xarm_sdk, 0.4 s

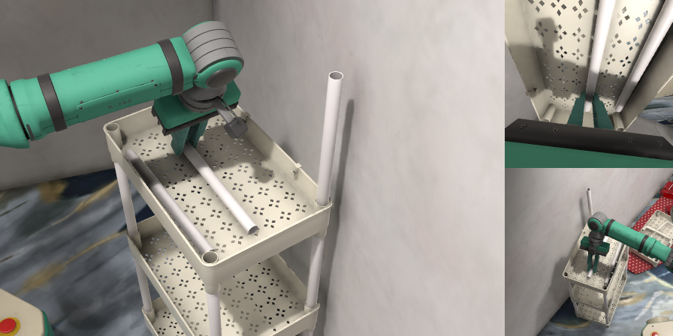R 349 -369 603, 20 36 -91, -88 48 0, 17. Camera -334 -876 1368, 63 34 -70, 48 -88 0
arm.set_servo_cartesian([349.3, -369.4, 603.4, 179.8, 24.4, -118.9])
arm.set_gripper_position(115)

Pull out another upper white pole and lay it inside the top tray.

arm.set_servo_cartesian([350.0, -369.6, 594.5, 179.9, 24.3, -118.8])
arm.set_gripper_position(1)
